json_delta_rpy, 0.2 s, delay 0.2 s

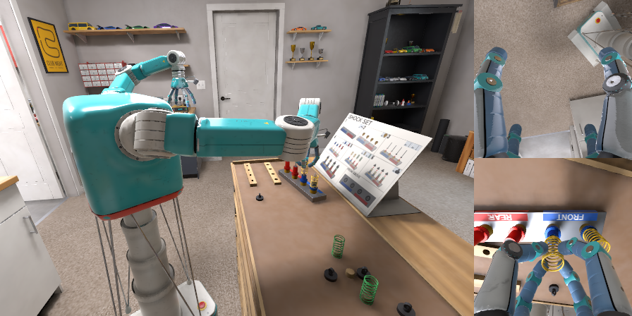R 570 -303 982, 0 -1 -100, -90 -43 1, 20, tips 0 -17 122, 17 0 122, 0 17 122, -17 0 122. L 368 329 1179, -1 0 -100, 0 -100 0, 126, tips 0 73 123, 73 0 123, 0 -73 123, -73 0 123. Base. Camera -101 -763 1327, 55 74 -37, 79 -61 -4

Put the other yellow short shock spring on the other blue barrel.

{"right": {"position": {"x": 0.1, "y": -0.5, "z": -4.2}, "grip": 0.04}}
